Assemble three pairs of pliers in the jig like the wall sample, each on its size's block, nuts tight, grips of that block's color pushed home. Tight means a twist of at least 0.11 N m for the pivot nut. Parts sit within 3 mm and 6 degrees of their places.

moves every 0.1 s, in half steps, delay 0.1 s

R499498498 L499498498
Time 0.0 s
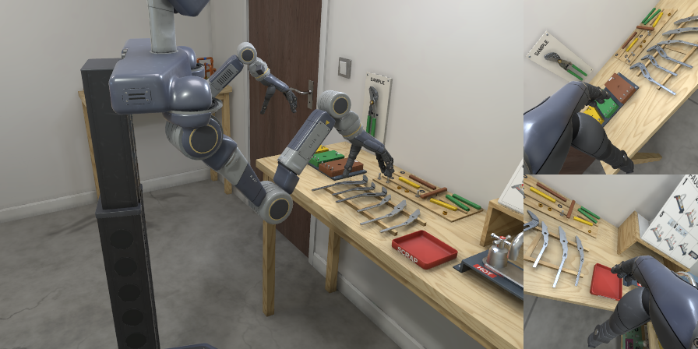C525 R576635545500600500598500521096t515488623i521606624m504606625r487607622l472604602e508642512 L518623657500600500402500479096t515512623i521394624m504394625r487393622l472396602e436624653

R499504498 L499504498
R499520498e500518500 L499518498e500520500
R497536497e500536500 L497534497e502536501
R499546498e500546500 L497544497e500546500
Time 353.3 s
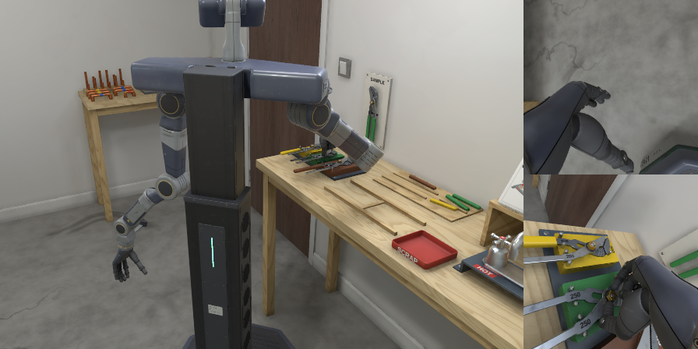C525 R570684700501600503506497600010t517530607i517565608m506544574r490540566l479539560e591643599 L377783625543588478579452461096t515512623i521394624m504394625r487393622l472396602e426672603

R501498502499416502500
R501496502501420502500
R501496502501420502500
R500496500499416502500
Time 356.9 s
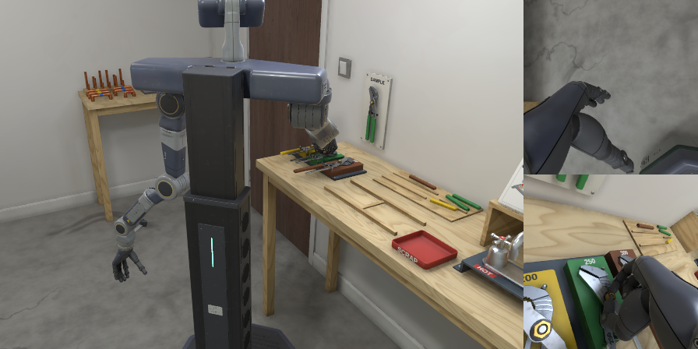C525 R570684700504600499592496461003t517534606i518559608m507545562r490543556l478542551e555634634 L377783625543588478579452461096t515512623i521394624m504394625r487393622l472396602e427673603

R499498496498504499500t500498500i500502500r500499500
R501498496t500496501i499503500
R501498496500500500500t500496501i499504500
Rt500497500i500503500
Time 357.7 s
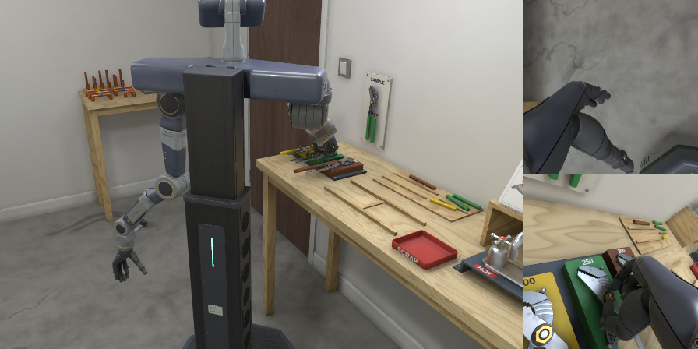C525 R570684700504600499595496470010t517530606i518565607m507544568r490541560l478540554e557636632 L377783625543588478579452461096t515512623i521394624m504394625r487393622l472396602e427673603

R503498497499416502500m500500505l500500503e568548437
R503498497499402502500m500499504r500500502l500500502
R503500497500394500500r500500502e576540417
R502500501502390501500
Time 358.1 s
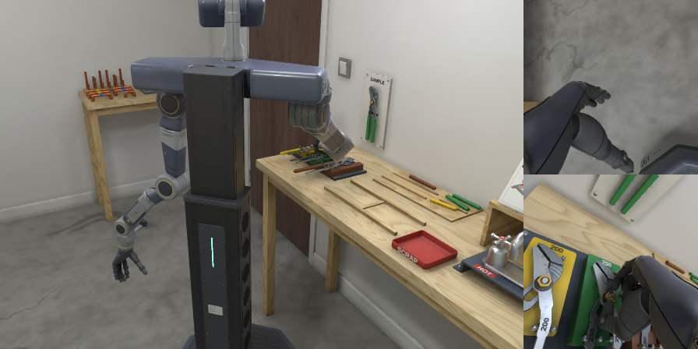C525 R570684700504600501592496539010t517530606i518565608m507544574r490540564l478540558e572646616 L377783625543588478579452461096t515512623i521394624m504394625r487393622l472396602e427673603

R500498500500388500500r500500502l501500501e563520417
R500498500500388500500
R500498500501392502500l500499501
R499496502501402502500l500499501e546482460
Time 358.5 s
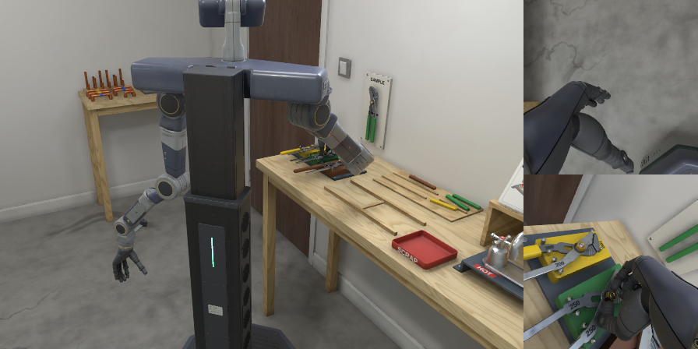C525 R570684700502600503534497594010t517530606i518565608m507544574r490540566l479540559e584649600 L377783625543588478579452461096t515512623i521394624m504394625r487393622l472396602e427673603

R501496502502408501500
R501498502500412500500
R501498502499414502500
R501496502499414502500
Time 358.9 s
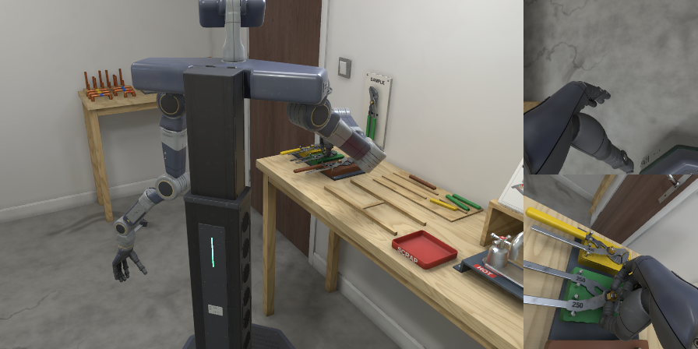C525 R570684701499600502461498592009t517530606i518565608m507544574r490540566l479539560e591642599 L377783625542588478579452461096t515512623i521394624m504394625r487393622l472396602e427673603

R499496502499412502500
R498496501501410502500t500502500i500497500
R498496499501416502500t500505500i500495500
R496498499502428501500
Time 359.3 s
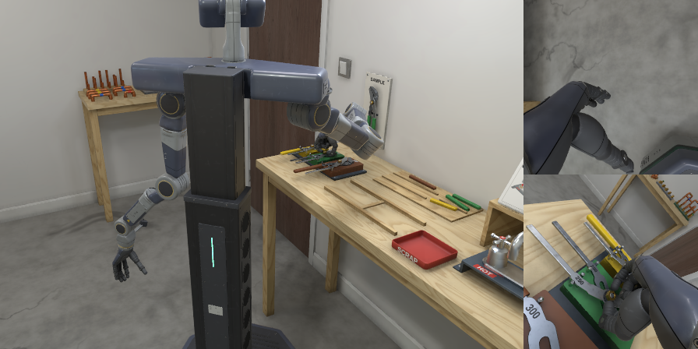C525 R570684701497600501414496551005t517533606i518561608m507544574r490540566l479539560e588634612 L377783625542588478579452461096t515512623i521394624m504394625r487393622l472396602e427673603

R496498499502434501500i500495500
R497498497500446500500t500497500i501495500
R499496498500472500500t500498500i500499499
R501498498501492498500t501502498i501497498m500500499r500500498l500500499
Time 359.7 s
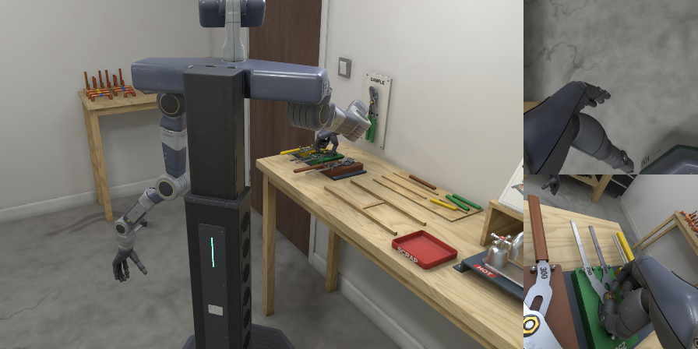C525 R569684701496600501403496522005t517531607i518558608m507544574r490540566l479539560e580625625 L377783625543588478579452461096t515512623i521394624m504394625r487393622l472396602e427673603

Rt501507497i501496497m500500497r500500497l501500497
Rt501508496i501495497
Rt500508497i501493497m500500497r500500497l501501497
R501498498500502500500m500500497r500500497l501500497
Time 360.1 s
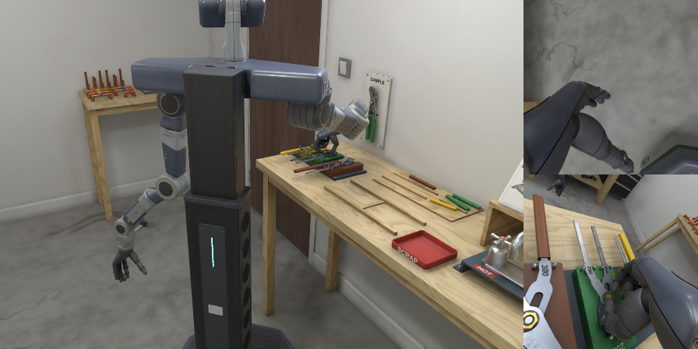C525 R569684701497600501403496522003t518533606i519558607m507544571r491540563l479539557e580625626 L377783625543588478579452461096t515512623i521394624m504394625r487393622l472396602e427673603

R501500496500522500500m500500497
R501500496500546500500m500500497r500500497l500500498e545538439
R503500497500558500500m500500497l500500498
R503500497500568500500m500500497r499500497l500500498
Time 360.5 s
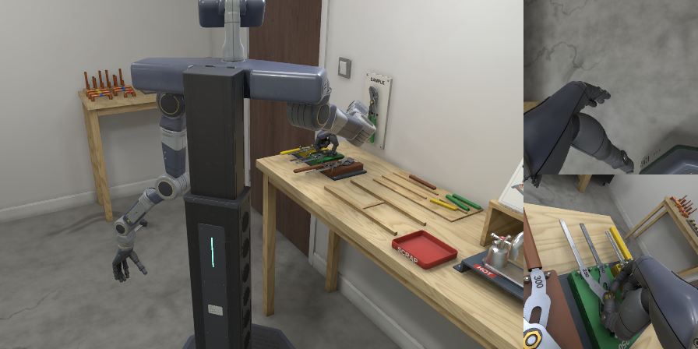C525 R569684701497600501412497548003t517534606i518558608m507544567r491540560l479539554e587631615 L377783625543588478579452461096t515512623i521394624m504394625r487393622l472396602e427673603

R503502497500582500500
R502502494500594500500m500500497r499501498l500501499e507560425
R502502494500596500500e482568442
R501502496500594500500
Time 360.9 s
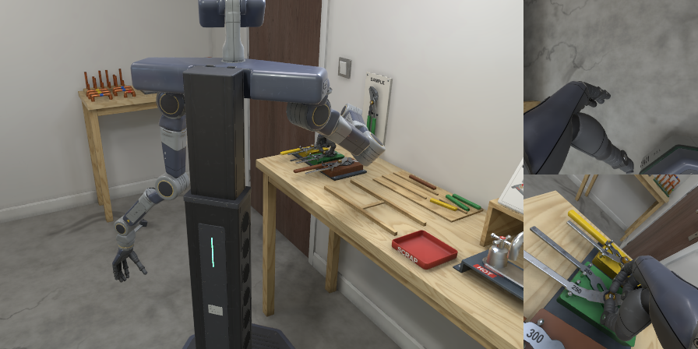C525 R570684701499600503460497592003t517534606i518559608m507544564r490541558l479540552e589644600 L377783625543588478579452461096t515512623i521394624m504394625r487393622l472396602e427673603

R501500496500592500500m500501499r500501499l500501499
R501500496501590498500
R501500496501594498500
R502502494500602500500r500501499l500501499
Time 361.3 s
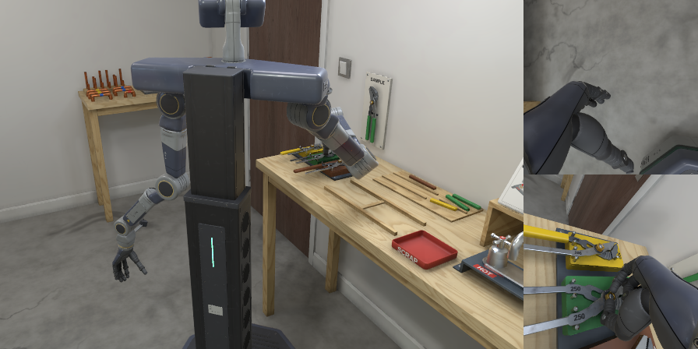C525 R570684701501600504527496596003t517534606i518559608m507545563r490541557l478541551e582651599 L377783625542588478579452461096t515512623i521394624m504394625r487393622l472396602e427673603

R502502494498608499500
R499502496498610499500e447484577
R499502496499612498500
R499502496499612498500
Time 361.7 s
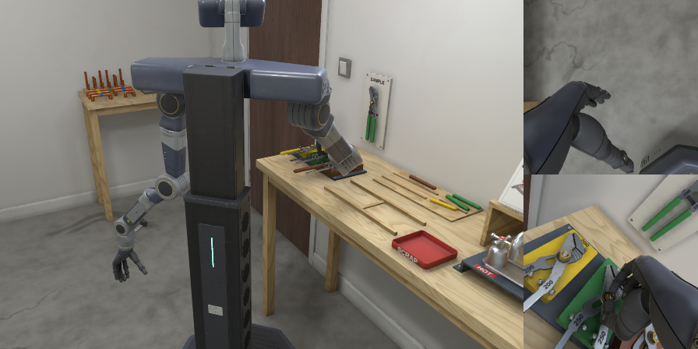C525 R570684700503600502589496546003t517534606i518559608m507545563r490542556l478542551e571649613 L377783625543588478579452461096t515512623i521394624m504394625r487393622l472396602e426672603

R499500496498608499500
R499500496498598499500
R499500496498588499500t501506497i501493497r500501500
R499500496500558500500t501503499i501497499
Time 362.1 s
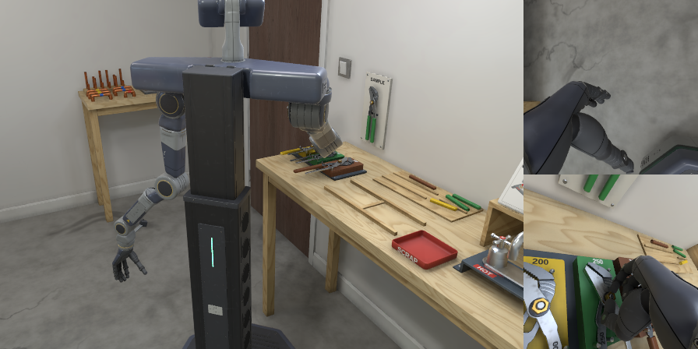C525 R570684700504600499597496474003t517534606i518558608m507545563r490542556l478542551e556639630 L377783625543588478579452461096t515512623i521394624m504394625r487393622l472396602e426672603

R499498496t500499500i500501500r500499500
R501498496499474502500t500498500i500502500r500499500e527516482
R505498497499434502500t500496501i500503500
R503498497500412500500t500496501i500504500
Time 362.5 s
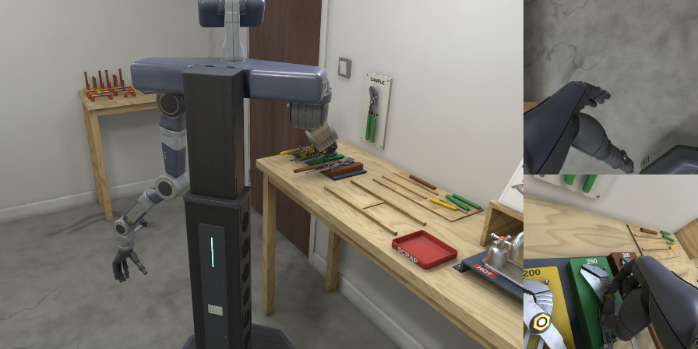C525 R570684700504600499599496487006t517532606i518561608m507545563r490542556l478542551e560641628 L377783625543588478579452461096t515512623i521394624m504394625r487393622l472396602e427673603

R503498497500400500500t500497500
R502500499500392500500t500500499i499503499m500499503r500499502l500499501e566544416
R502500501500390500500m500499507r500499506l501498505
R500500500500390500500m500498507l500499504e556522420
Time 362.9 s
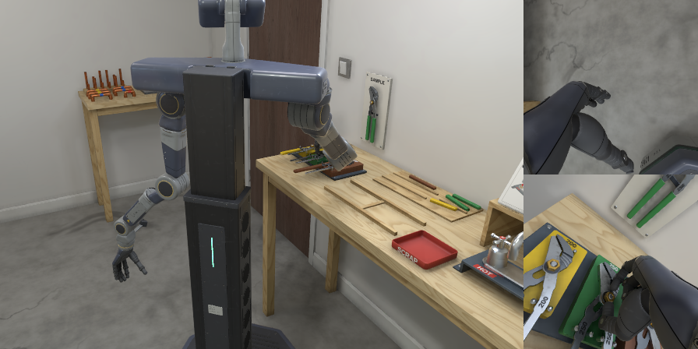C525 R570684700503600501579496561010t517530606i518564608m507544566r490541558l478541552e573651610 L377783625543588478579452461096t515512623i521394624m504394625r487393622l472396602e427673603

R500498500501390502500m500499507l501498504
R500498500501392502500m499500505r500500502l500499504
R501498502502400501500r500500502l501499504e546480469
R501498502500406500500m500501502r500500502
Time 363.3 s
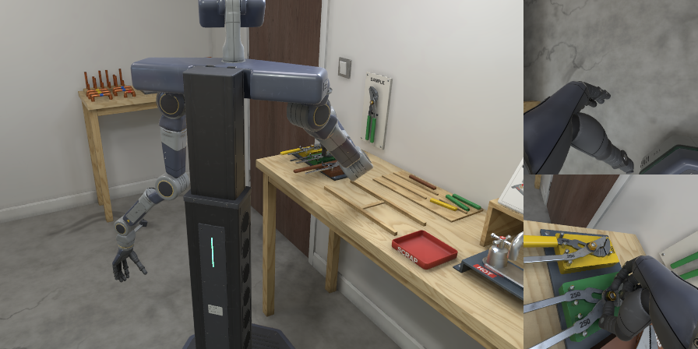C525 R570684701501600503511497599009t517530606i518565607m506543573r490541563l478539558e583651598 L377783625543588478579452461096t515512623i521394624m504394625r487393622l472396602e427673603

R502498501499408502500r500500502
R502498501499408502500r500500502l500500501
R501498502499408502500
R499496502499404502500
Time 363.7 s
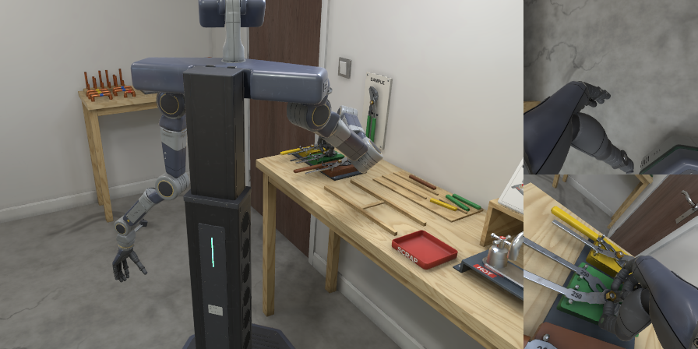C525 R570684701499600502446498584010t517530606i518565607m507544574r490541565l479539559e588642603 L377783625542588478579452461096t515512623i521394624m504394625r487393622l472396602e427673603

R498496501501408502500t500505500i500495500r500500501
R496496499501422502500
R496496499502436501500
R499498498502442501500t501498500i501495500
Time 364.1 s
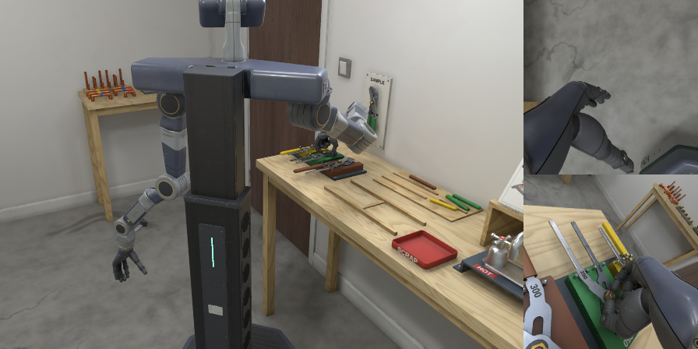C525 R570684701497600501408496539004t517533606i518561608m507544574r490541566l479539559e584631619 L377783625542588478579452461096t515512623i521394624m504394625r487393622l472396602e427673603

R499498498500452500500t500499499i500498499
R497498497500474500500t501502498i501496498m500500498r500500498l500500498
Rt501507497i501495497m500500497r500500497l501500497
Ri501495497m500500497
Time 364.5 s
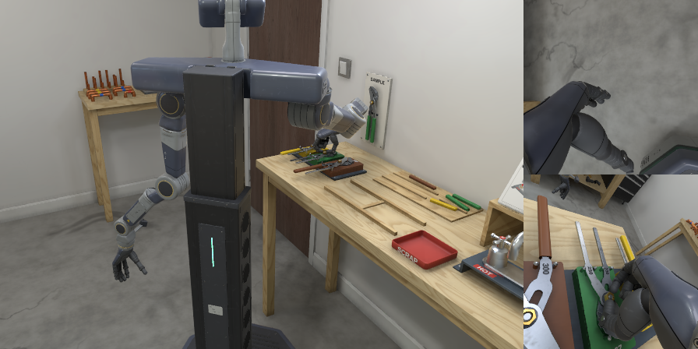C525 R569684701496600501402496518003t518533606i519558607m507544572r490541564l479539558e578624627 L377783625543588478579452461096t515512623i521394624m504394625r487393622l472396602e427673603

Rt500508497i501493497m500500497r500500497l501501497
Rm500500497r500500497
Rm500500497l500500498
R501500496t501507497m500500497r500500497l500500498
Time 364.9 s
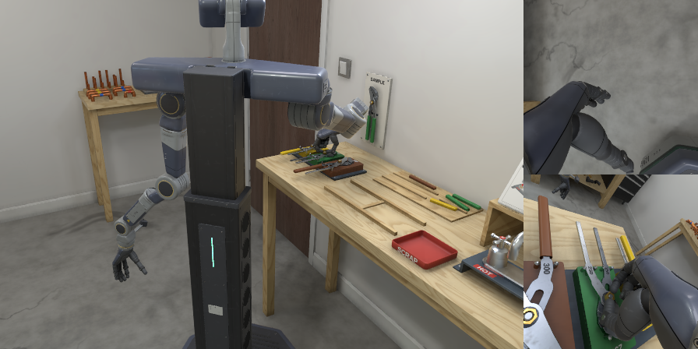C525 R569684701496600501402496518003t518533606i518559607m507544568r490540561l479540555e578624627 L377783625543588478579452461096t515512623i521394624m504394625r487393622l472396602e427673603

Rm500500497l500500498
hold
Rm500500497r500501497l500501498
hold
R501502496500502500500
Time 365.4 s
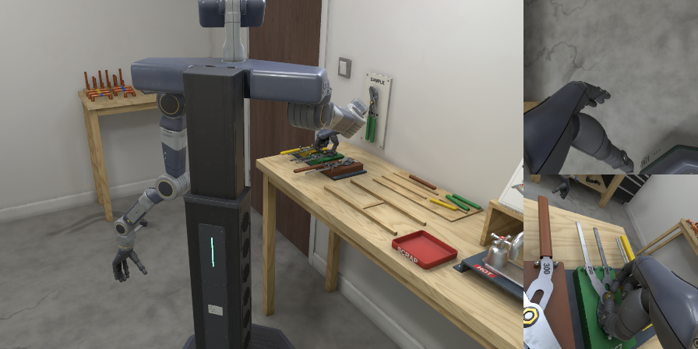C525 R569684701496600501402496518003t518534606i518559607m507544565r491541558l479540552e578624627 L377783625543588478579452461096t515512623i521394624m504394625r487393622l472396602e427673603

R501502496501520498500m500501498r499501499l500501499
R503502497501542498500
R503502495500554500500e543550431
R503504495500562500500
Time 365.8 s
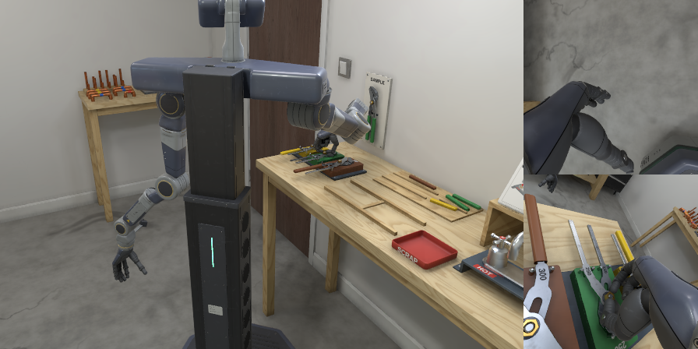C525 R569684701497600501407497537003t518534606i518559607m507545562r490542556l478542551e585632617 L377783625543588478579452461096t515512623i521394624m504394625r487393622l472396602e427673603

R503504495500578500500
R502504494500594500500e505570419
R500504494500600500500e477578432
R502502494502598501500
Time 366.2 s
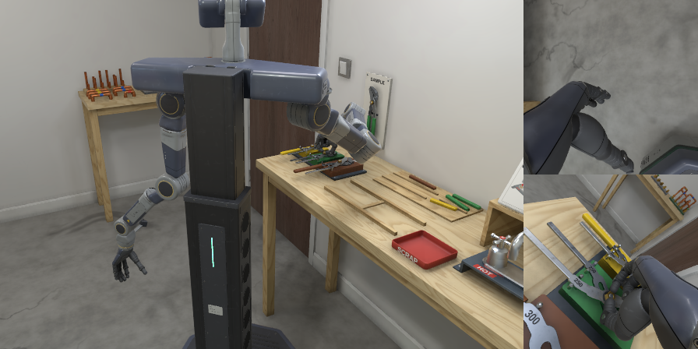C525 R570684701499600502445497584003t518534606i518559608m507545562r490542556l478542551e586646602 L377783625543588478579452461096t515512623i521394624m504394625r487393622l472396602e427673603

R501502496502598501500
R499502496502596501500
R499502496500598500500
R499502496500604500500
